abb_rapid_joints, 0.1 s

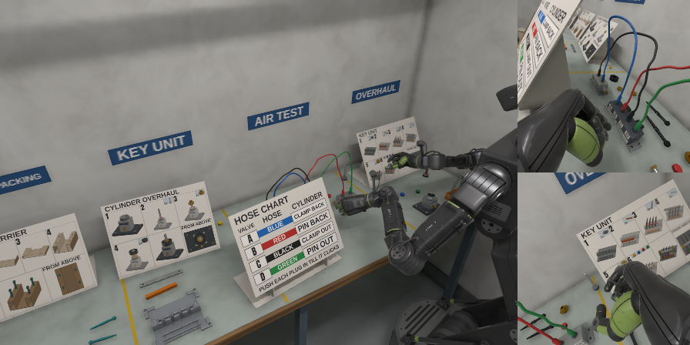R joints 42 27 -67 120 -12 -87 142, 515 -37 204, 65 57 -50, 65 -76 -2, 12, tips 17 28 107, 17 66 108, 6 44 74, -10 40 66, -21 39 60. L joints 15 45 -36 120 -13 -82 136, 513 294 137, 75 -20 -63, -28 -96 -3, 0, tips 21 -44 80, 17 -48 125, 7 -43 75, -10 -40 66, -22 -39 60. Torso joints 472. Base. Camera -249 1278 1055, 69 -50 -52, -61 -79 -5
T_ROB_R: MoveAbsJ [42.2,27.4,-67.3,120.2,-12.0,-86.7,142.5], vmax, fine, tool0;
T_ROB_R: g_MoveTo 12.1;
T_ROB_R: Set_thumb [17.4,27.8,106.6];
T_ROB_R: Set_index [17.3,66.3,107.9];
T_ROB_R: Set_middle [6.2,43.7,73.7];
T_ROB_R: Set_ring [-10.0,40.0,65.9];
T_ROB_R: Set_little [-21.2,38.7,60.0];
T_ROB_L: MoveAbsJ [15.1,44.9,-35.7,119.8,-12.5,-81.9,135.7], vmax, fine, tool0;
T_ROB_L: g_MoveTo 0.0;
T_ROB_L: Set_thumb [20.8,-44.1,80.2];
T_ROB_L: Set_index [17.4,-48.3,124.7];
T_ROB_L: Set_middle [6.5,-43.4,74.5];
T_ROB_L: Set_ring [-10.0,-40.0,66.4];
T_ROB_L: Set_little [-22.4,-38.6,59.9];
Set_torso [472.0];
Set_base [0.0,0.0,0.0];

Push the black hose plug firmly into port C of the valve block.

T_ROB_R: MoveAbsJ [42.2,27.4,-67.3,120.3,-12.1,-86.7,142.5], vmax, fine, tool0;
T_ROB_R: g_MoveTo 11.9;
T_ROB_R: Set_thumb [17.7,28.2,106.6];
T_ROB_R: Set_index [17.7,66.1,108.0];
T_ROB_R: Set_middle [6.2,43.8,73.9];
T_ROB_R: Set_ring [-10.1,40.2,65.4];
T_ROB_R: Set_little [-20.9,38.6,60.1];
T_ROB_L: MoveAbsJ [21.9,39.2,-36.5,109.3,-10.8,-83.2,133.4], vmax, fine, tool0;
T_ROB_L: Set_thumb [20.6,-43.9,79.9];
T_ROB_L: Set_index [17.5,-48.3,124.3];
T_ROB_L: Set_middle [6.6,-43.0,74.6];
T_ROB_L: Set_ring [-10.0,-40.0,66.2];
T_ROB_L: Set_little [-21.9,-38.8,60.6];
